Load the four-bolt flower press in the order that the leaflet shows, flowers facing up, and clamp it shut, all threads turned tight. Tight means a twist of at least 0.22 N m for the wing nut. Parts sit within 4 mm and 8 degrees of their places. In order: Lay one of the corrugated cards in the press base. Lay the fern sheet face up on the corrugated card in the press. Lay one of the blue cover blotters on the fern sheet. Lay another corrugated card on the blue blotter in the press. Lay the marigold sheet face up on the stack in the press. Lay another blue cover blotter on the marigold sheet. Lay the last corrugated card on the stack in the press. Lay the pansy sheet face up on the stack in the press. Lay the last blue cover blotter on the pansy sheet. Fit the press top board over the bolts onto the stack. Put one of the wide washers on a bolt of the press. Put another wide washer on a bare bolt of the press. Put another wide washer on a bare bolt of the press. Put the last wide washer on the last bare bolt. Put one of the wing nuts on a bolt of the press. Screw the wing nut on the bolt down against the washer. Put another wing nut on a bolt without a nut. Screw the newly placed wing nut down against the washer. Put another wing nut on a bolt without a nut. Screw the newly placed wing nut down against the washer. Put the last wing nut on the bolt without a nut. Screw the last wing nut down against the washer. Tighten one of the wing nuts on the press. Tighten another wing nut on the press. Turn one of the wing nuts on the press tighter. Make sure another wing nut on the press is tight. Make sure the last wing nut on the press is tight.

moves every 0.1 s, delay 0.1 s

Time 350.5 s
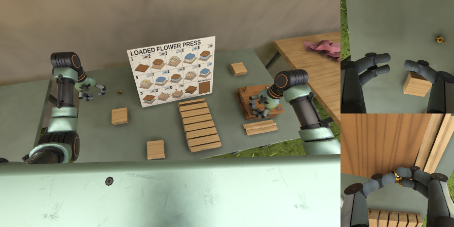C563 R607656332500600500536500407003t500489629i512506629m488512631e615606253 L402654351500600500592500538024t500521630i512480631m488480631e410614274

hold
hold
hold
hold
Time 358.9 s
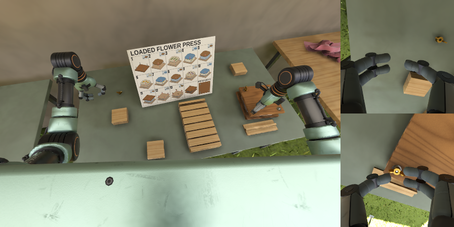C563 R608652332500600500571500570020t500481630i512518631m488518631e617604254 L402654351500600500592500538024t500521630i512480631m488480631e410614274

R500499499500445500500
R499499499500445500500
R499502499500453500500
R500510499500471500500
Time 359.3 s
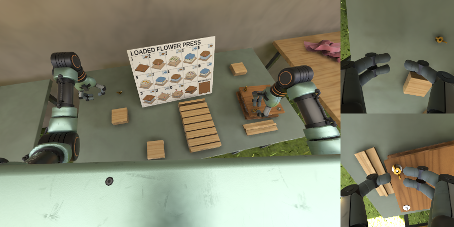C563 R608652332500600500496500600020t500481630i512518631m488518631e617604253 L402654351500600500592500538024t500521630i512480631m488480631e410614274

R500513499500487500500
R500507499
hold
hold
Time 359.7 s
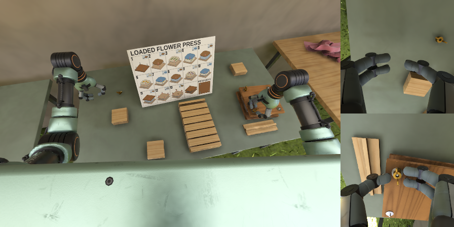C563 R608656332500600500469500595020t500481630i512518631m488518631e615606253 L402654351500600500592500538024t500521630i512480631m488480631e410614274

Rt500503500i500497500m500497500
R500499499500501500500t500505500i500495500m500495500
Ri500495500m500495500
R499499499500502500500t500504500i500494500m500495500
Rt500503500i500494500m500495500
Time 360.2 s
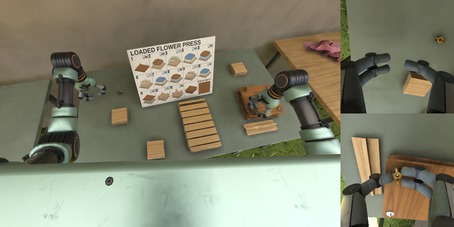C563 R608656332500600500470500596012t500485630i512514631m488514631e615606253 L402654351500600500592500538024t500521630i512480631m488480631e410614274

R500499499500501500500t500503500i500494500m500495500
R500499499500501500500t500498500i500494500m500495500
R500500500501505500500i500494500m500495500
R500503499501524500500t500504497i500497498m500497498
